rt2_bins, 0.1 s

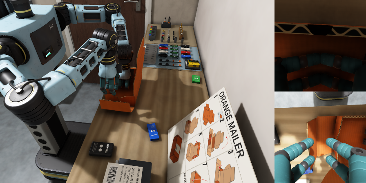R 422 -136 146, -1 -3 -100, 3 100 -3, 20, tips 19 -19 131, 19 18 131, -19 18 131, -19 -18 131. L 437 66 -9, -2 0 -100, -1 100 0, 0, tips 19 5 106, 19 -5 106, -19 -4 105, -19 5 105. Base. Camera 613 -686 634, -11 74 -66, 99 14 0

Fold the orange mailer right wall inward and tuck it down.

0 128 111 120 136 128 128 210 128 129 128 128 128 128 128 128 128 128 128 128 128 128 128 128 128 128 255 128 128 128 128 128 128 128 128 128 128 128 128 128 128 128
